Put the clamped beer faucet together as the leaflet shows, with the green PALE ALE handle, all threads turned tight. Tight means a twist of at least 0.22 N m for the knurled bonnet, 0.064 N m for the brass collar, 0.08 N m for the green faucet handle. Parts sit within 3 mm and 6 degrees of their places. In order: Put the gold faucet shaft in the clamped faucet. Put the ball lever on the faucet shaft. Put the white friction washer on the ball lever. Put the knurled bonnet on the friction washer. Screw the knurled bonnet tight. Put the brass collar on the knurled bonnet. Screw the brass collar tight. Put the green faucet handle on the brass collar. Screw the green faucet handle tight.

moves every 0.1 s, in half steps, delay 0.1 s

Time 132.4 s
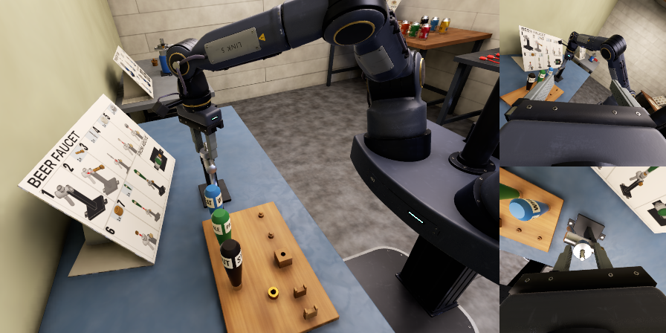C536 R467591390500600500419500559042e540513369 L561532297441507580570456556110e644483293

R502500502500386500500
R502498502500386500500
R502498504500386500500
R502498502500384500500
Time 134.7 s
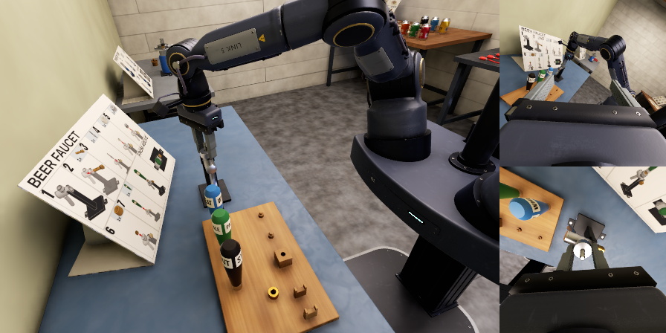C536 R468591391500600500442500581034e540515367 L561532297440507580570456556110e644483293

R500500502500612502500
R500500502500616500500e496534476
R500500502500616500500
R500500504502614500500
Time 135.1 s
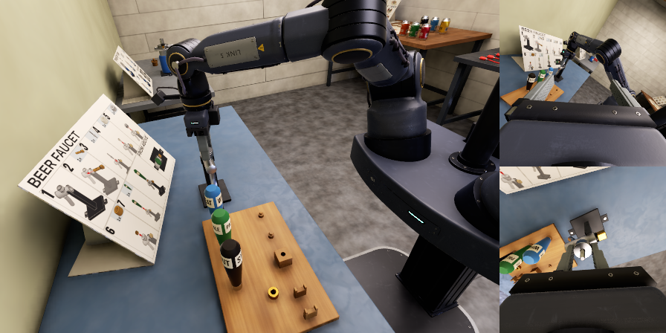C536 R468591390500600500510500599034e540519364 L561532297440507580570456556110e644483293

R500500504502614500500
R500500504502616500500
R500500504502614500500
R500500504502616500500e495532488
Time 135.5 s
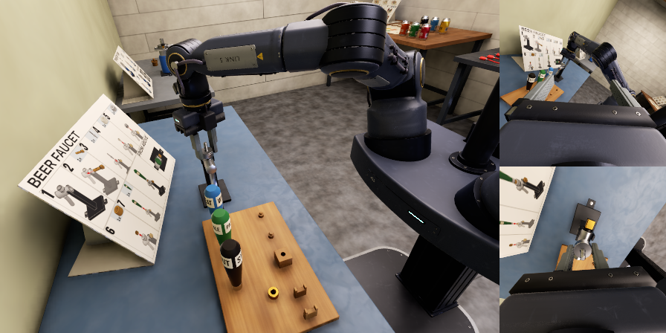C536 R468592390500600500581500559034e539524361 L561532297440507580570456556110e644483293

R500500504500614500500
R500500504500616500500
R502500504500614500500
R502500504500610500510e495524492
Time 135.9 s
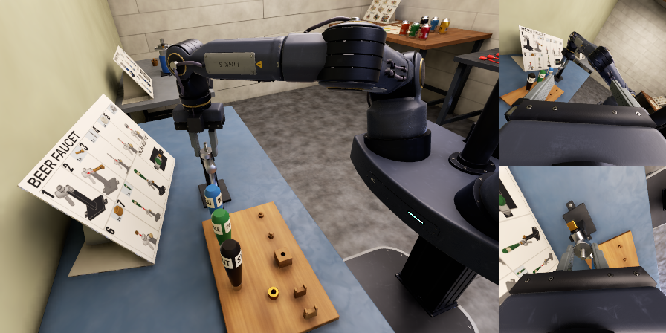C536 R468592390500600500598500480034e539529358 L561532297441507580570456556110e644484293

R502500504500572500509
R502498504500532500500
hold
R502498504500492500500
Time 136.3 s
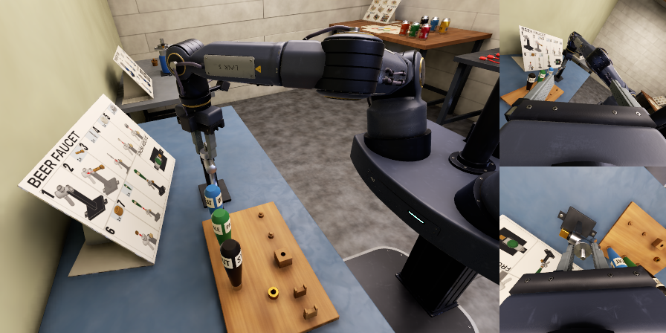C536 R467592390500600500580500440043e538532357 L561532297440507580570456556110e644483293

R502500502500456500500
R502500502500422500500
R502498502500400500500
R502498502500390500500e501486506
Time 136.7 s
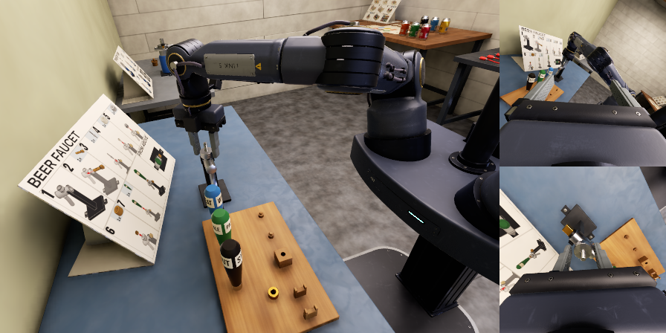C536 R468592391500600500597500474043e538531358 L561532297441507580570456556110e644483293

R500498502500386500500
R502500502500384500500
R502498502500384500500
R502498500500386500500
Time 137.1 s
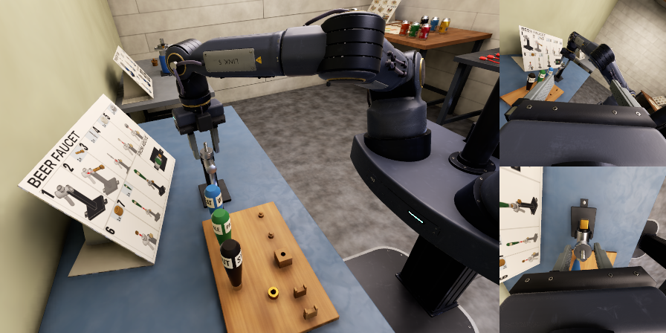C536 R468592391501600500585500553043e539526360 L561532297441507580570456556110e644483293

R500498502500384502500e503478510
R502500502500386502500
R502500502500386500500
R502498502500386500500
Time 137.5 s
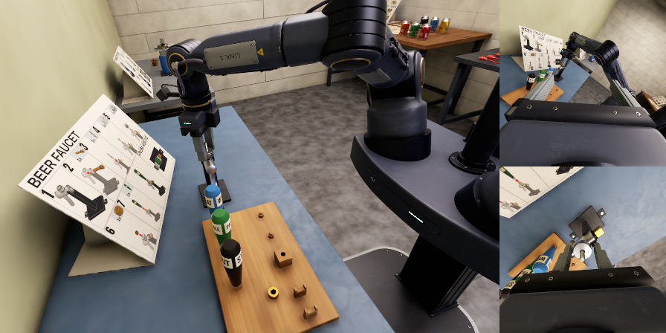C536 R468592391500600500507500600043e540520363 L561532297440507580570456556110e644483293

R502498502500384500500
R502498502500386500500e500478520
R502498502500386500500
R502498502500386500500
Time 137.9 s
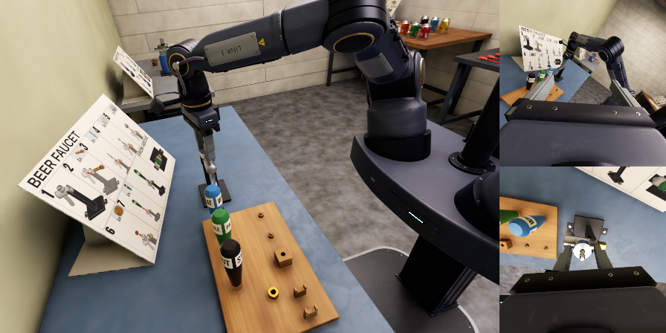C536 R468592391500600500430500572043e540514368 L561532297441507580570456556110e645484293

R500498502498386500500
R502500502498386500500
R502500502500386500500e498478524
R502498502500386500500
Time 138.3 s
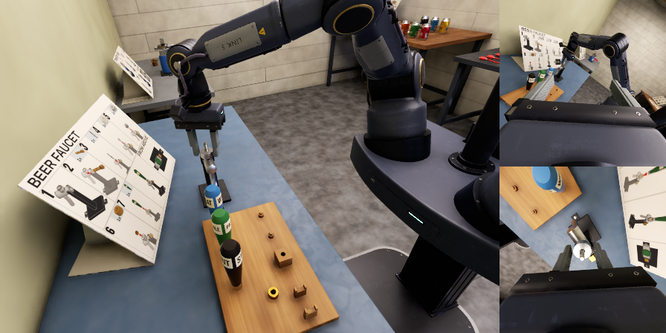C536 R468592391500600500400500496043e540508374 L561532297441507580570456556110e644483293

R500498502500386500500
R502498502500388500500
R502498502500394500500
R502498502500406500482
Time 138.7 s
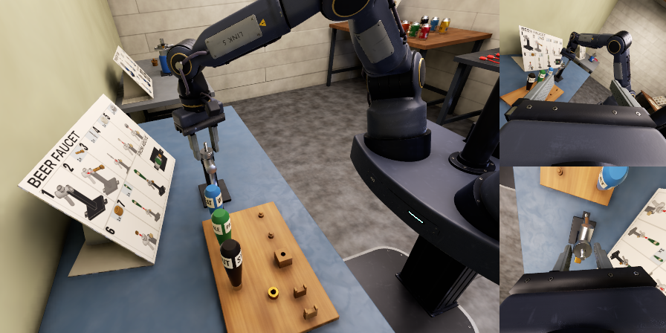C536 R468592391500600500428500431043e540504379 L561532297441507580570456556110e644483293

R502500502500440500500
R502500502500474500500
hold
R502498502500508500500
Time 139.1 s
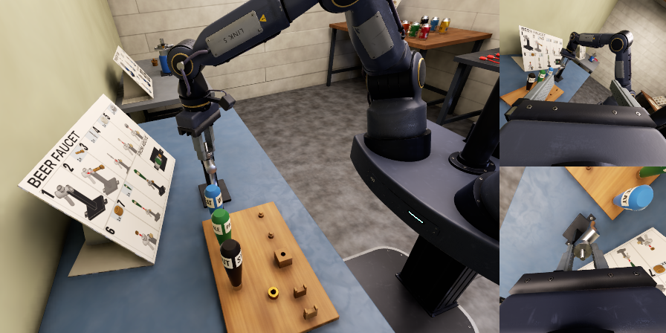C536 R467592391500600500458500409033e539502383 L561532297441507580570456556110e644483293

R502498502500542500500e502512480
R502498502500578500500
R502498502500602500500
R502498502500612500500
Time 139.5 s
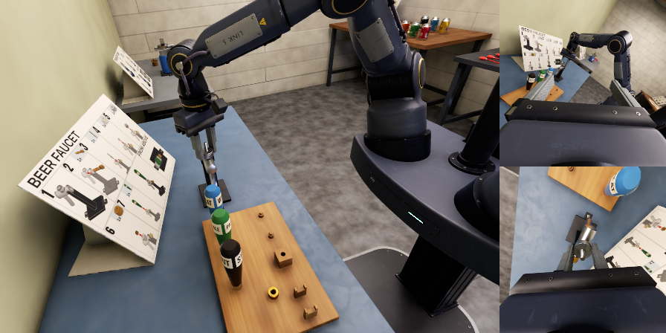C536 R468592391500600500421500439033e540505379 L561532297441507580570456556110e644483293

R502498502500614500500
R502498502500614500500
R502498502500616500500e499530466
R502498502500616500500
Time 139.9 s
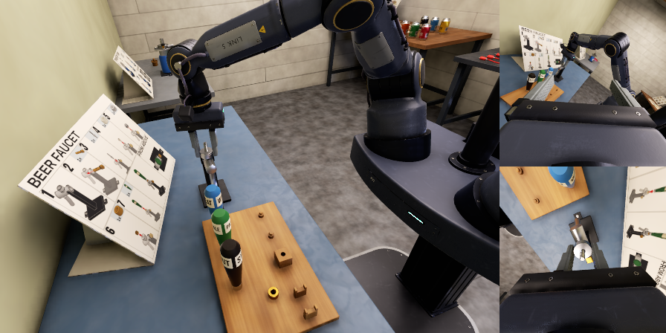C536 R468592391500600500400500508033e540508374 L561532297440507580570456556110e644483293

R502498502500612500500
R500498502500612500500
R500498502500614500500
R500498502500616500500e496534476
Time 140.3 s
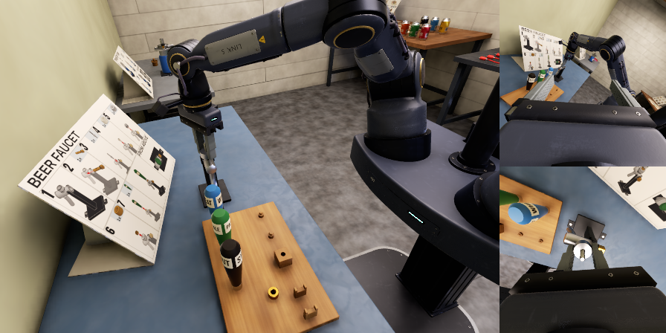C536 R468592391500600500438500578033e540514368 L561532297440507580570456556110e644483293

R500498502500616498500
R500498502500616500500
R500498504500616500500
R500498504500616500500
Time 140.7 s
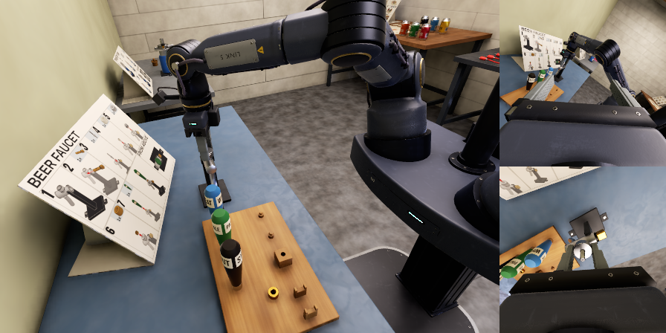C536 R468592390500600500517500598033e540520363 L561532297441507580570456556110e644483293

R500498504502614500500e495532484
R500498504502616500500
R500498504502616500500
R500498504500614500500
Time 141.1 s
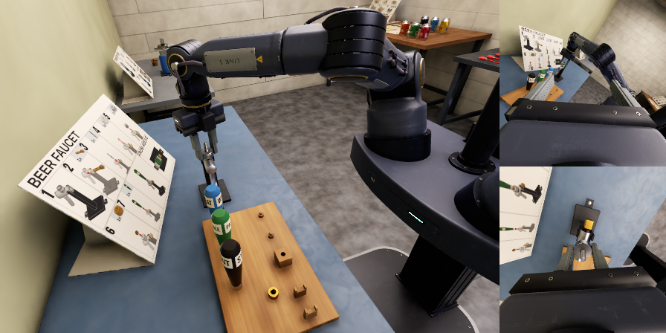C536 R468592390500600500585500553033e539526360 L561532297440507580570456556110e644483293

R500498504500606500500
R502498504500598500500e495526492
R502498504500588500500
R502498504500578500500
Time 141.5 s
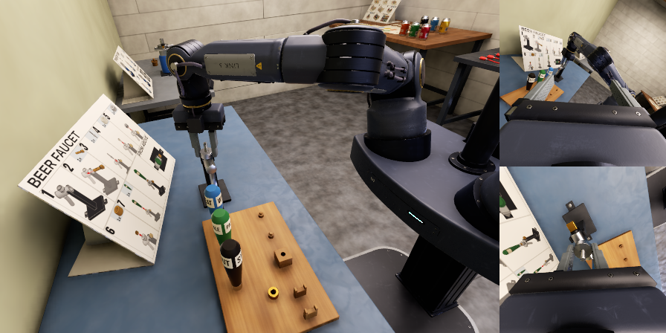C536 R468592390500600500598500482033e539530358 L561532297441507580570456556110e644483293

R502498502500564500500
R500498502500550500500
R500500502500530500500
R502500504
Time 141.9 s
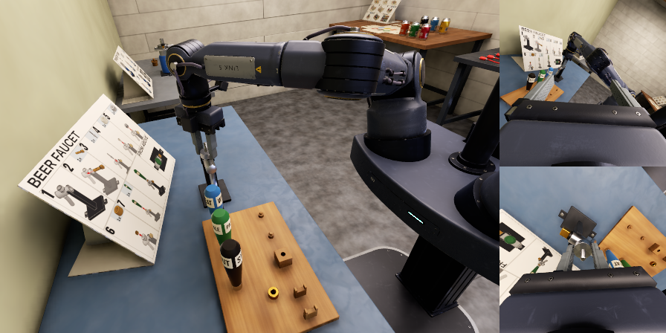C536 R468592390500600500583500444034e538532357 L561532297440507580570456556110e644483293

R502500504500504500500
hold
R502500504500504500500
R502500502500514500500
R502500502500524500500
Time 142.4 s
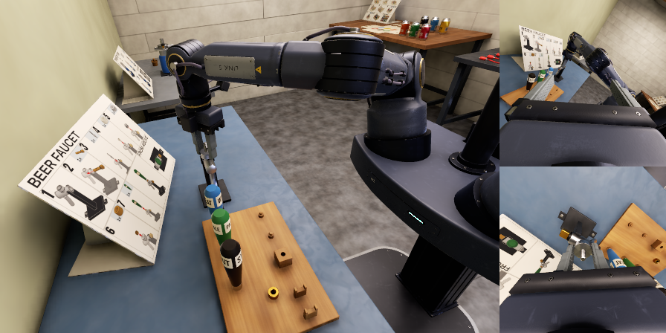C536 R468592390500600500581500442033e538533357 L561532297440507580570456556110e644483293

R500500502500520500500
R500500502500510500500
hold
hold
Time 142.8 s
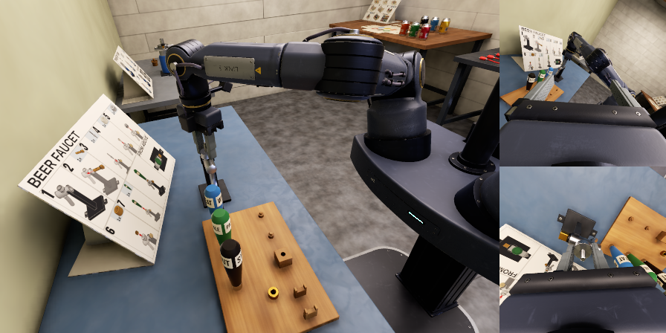C536 R468592390500600500574500432033e538533357 L561532297441507580570456556110e644483293

R502500502500514500500
R502500502500526500500
R502500504500522500500
hold
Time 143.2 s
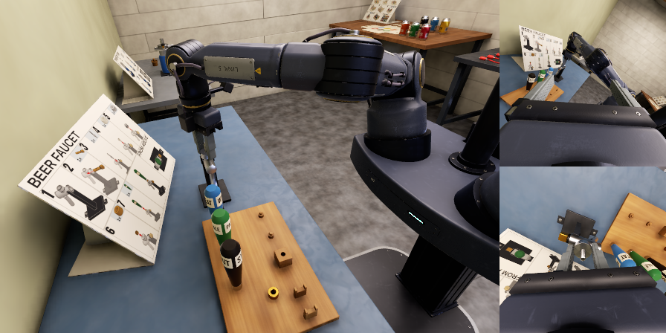C536 R468592390500600500566500425034e538533357 L561532297441507580570456556110e644483293

hold
R500498502500516500500
R500498502500526500500
R500498502500522502500
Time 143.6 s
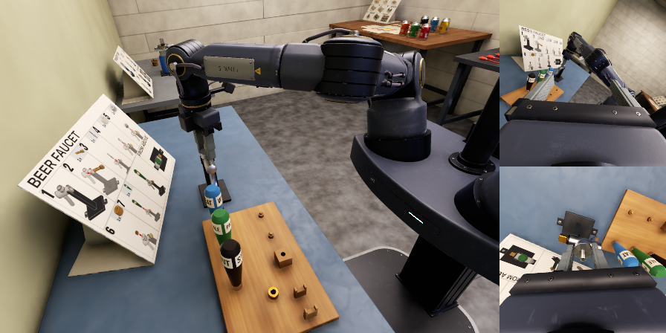C536 R468592391501600500560500420034e538534357 L561532297441507580570456556110e644483293

hold
hold
R502498502500514500500
R502498502500526500500e496512498
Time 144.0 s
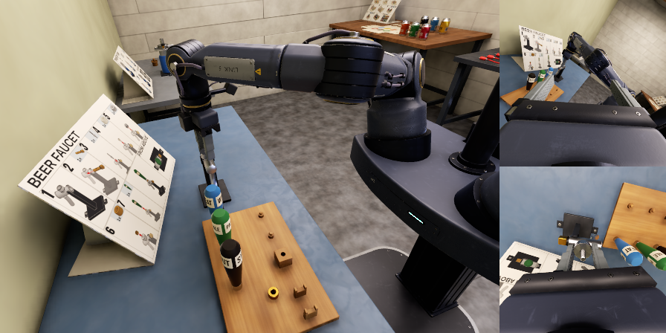C536 R468592390500600500555500417034e538534357 L561532297441507580570456556110e644483293

R500498502500520500500
hold
hold
R502500502500502500512
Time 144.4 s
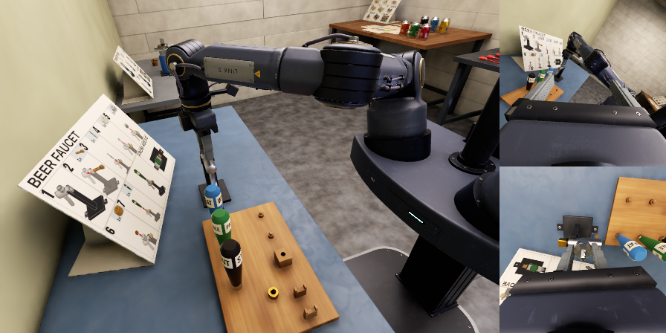C536 R468592390500600500545500411033e538535356 L561532297441507580570456556110e644483293

hold
hold
hold
hold
R500498502
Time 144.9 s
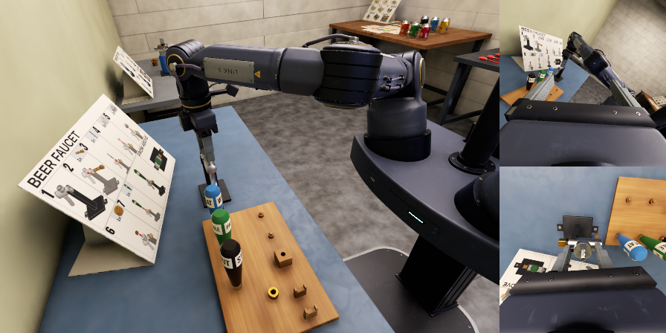C536 R468592391500600500544500410046e538535356 L561532297441507580570456556110e644483293

R500494502
R502478502
R502458502
R502434500
R504422496496500502489
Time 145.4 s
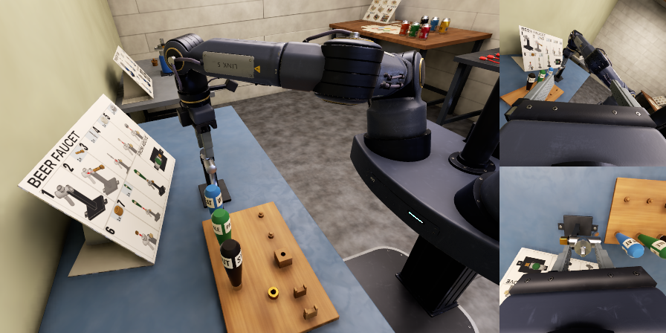C536 R468586391500600501544500410046e538531358 L561532297441507580570456556110e644483293

R507432485483506507500
R510452471467512513500
R509474461448516522500
R507486458438520527500e532452507
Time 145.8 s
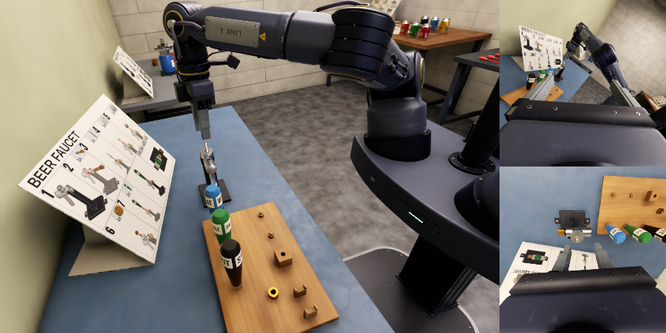C536 R469574387495599489541491409037e541523359 L561532297441507580570456556110e644483293

R508494456433524531500e534458505
R510498455433528531500e534462503
R512500451433532529500e536464501
R514500451436534527500e532472499
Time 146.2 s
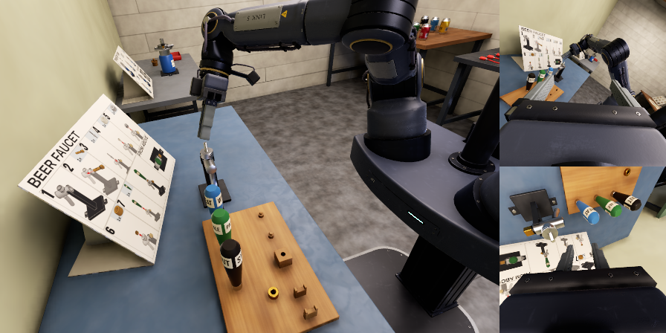C536 R470573376467576444529452417035e550512360 L561532297441507580570456556110e644483293

R516502447438538525500e535482493
R519502445438542521500e539490485
R521504444441546515500e544500476
R525508442441548511500e553508466
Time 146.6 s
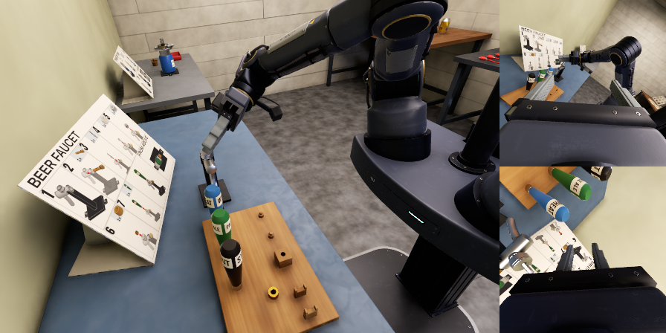C536 R474574364439539431519423439035e559510357 L561532297441507580570456556110e644483293

R529512438443552505500e570512460
R529516440446552500500e584514457
R531518440449554492500e595510466
R533522441447554482500e604504477
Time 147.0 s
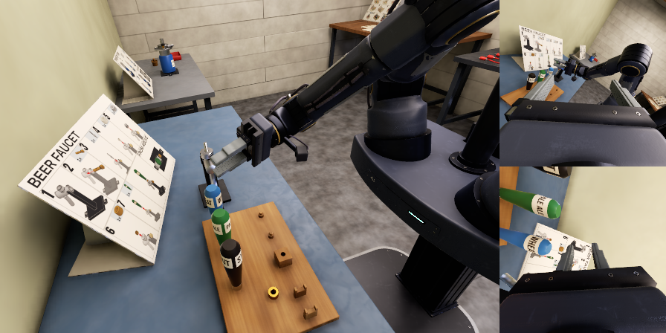C536 R479576352418515445505406466035e570512351 L561532297440507580570456556110e644483293

R533522446446552473500
R530524452448548468500
R528524456447546462500
R527522460449544460500
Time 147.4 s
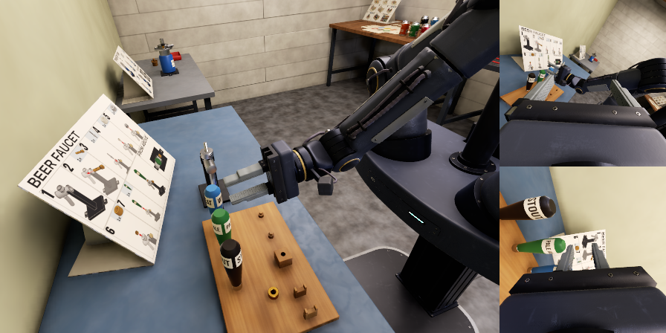C536 R486582340405516474482402506035e589511349 L561532297441507580570456556110e644483293

R527522462449540458500
R527524460449538456500e500466526
R525524464452536452500e452444546
R527524464452536450500e419436562
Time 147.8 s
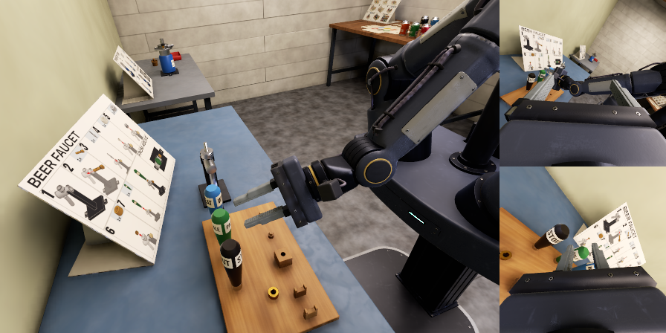C536 R492587331408539492462421547035e595506353 L561532297441507580570456556110e644483293

R527524468452534450500e404444564
R527524468452534448500e400458564
R527524470454534446500e401472562
R526528472454532446500
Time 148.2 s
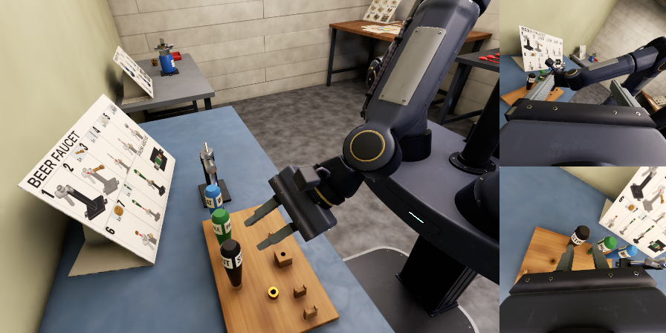C536 R497592323427568494455459580035e577495365 L561532297440507580570456556110e644483293

R522538474462526455500
R520552476473518468500
R515568483486510481500
R509578493
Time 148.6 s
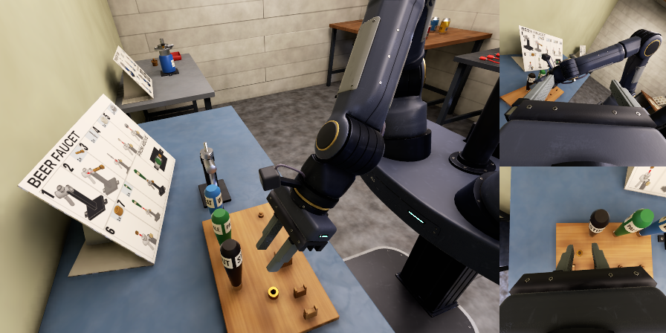C536 R502600317450585485465496593035e561495372 L561532297440507580570456556110e644483293

R502570500
R502552504
R502526504
R502510504
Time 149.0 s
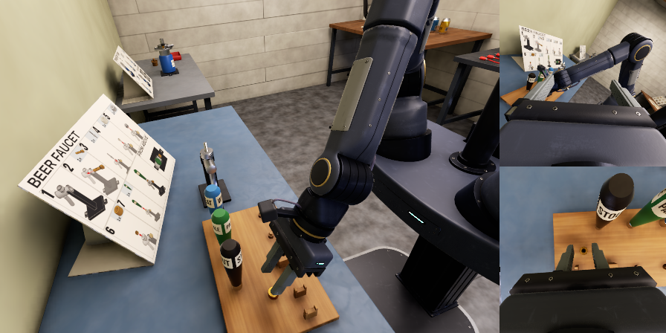C536 R503615315453587484466499594035e559502364 L561532297440507580570456556110e644483293

hold
hold
hold
R502512502
R502524502
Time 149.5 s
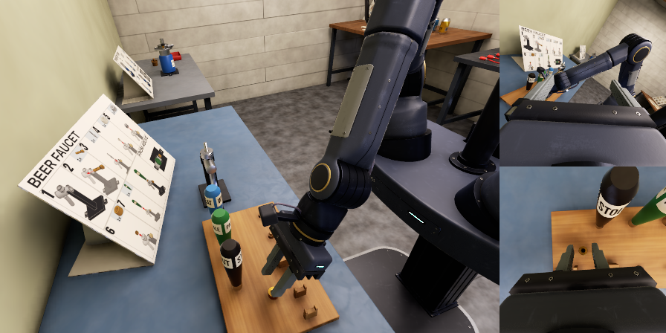C536 R503616316453587484466499594035e559503363 L561532297441507580570456556110e644483293

R500532500498500500500
R500530500
R502526502
R502516502
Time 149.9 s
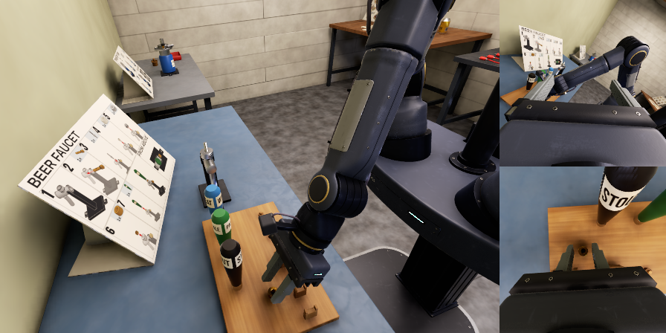C536 R503622315453587483466500594035e560507359 L561532297440507580570456556110e644483293

R502508504
hold
R502500502
R502500502500500500466
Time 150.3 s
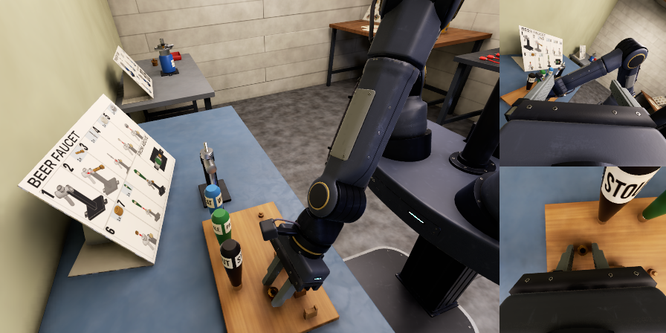C536 R503625316453587483466500594035e560509357 L561532297441507580570456556110e644483293

hold
R500498502
hold
hold
R502498502
